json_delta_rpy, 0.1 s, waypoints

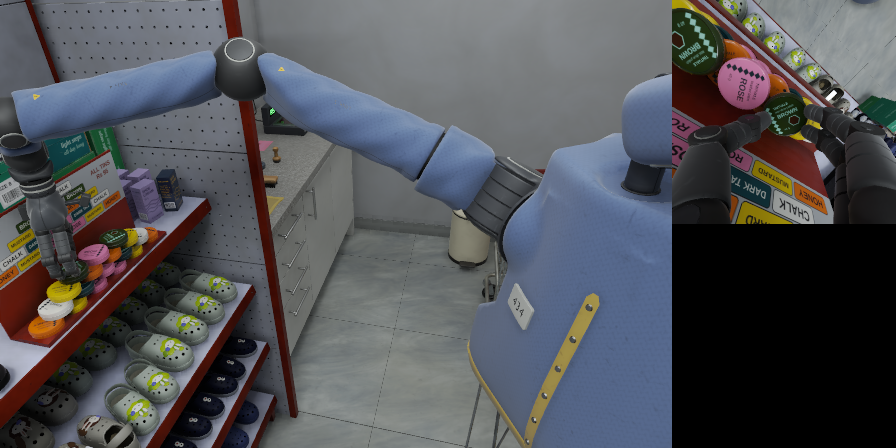R 950 -571 1210, 3 0 -100, -10 99 -1, 41, tips 0 -28 176, 15 35 178, -15 35 178. Base. Camera 549 400 1803, -19 -83 -53, -97 25 -5

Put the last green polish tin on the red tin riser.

{"arm": {"position": {"x": -0.1, "y": -0.3, "z": 1.7}, "rotation": {"roll": 0.2, "pitch": 0.0, "yaw": -0.1}, "grip": 0.36, "thumb": {"thumb_x": 0.0, "thumb_y": -11.7, "thumb_z": 0.0}, "index": {"index_x": 0.0, "index_y": 2.4, "index_z": 0.0}, "middle": {"middle_x": 0.0, "middle_y": 2.9, "middle_z": 0.0}}, "base": {"forward": -0.1, "left": -0.1, "turn_left": 0.0}}
